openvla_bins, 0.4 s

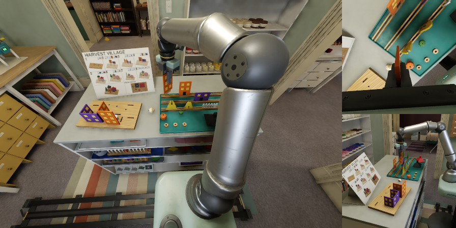R -17 -180 611, 0 62 78, 74 52 -42, 5. Base. Head -2 51. Camera 589, 0 -62 -78

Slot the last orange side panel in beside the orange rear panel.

58 142 104 129 102 94 0 128 128 128 128 128
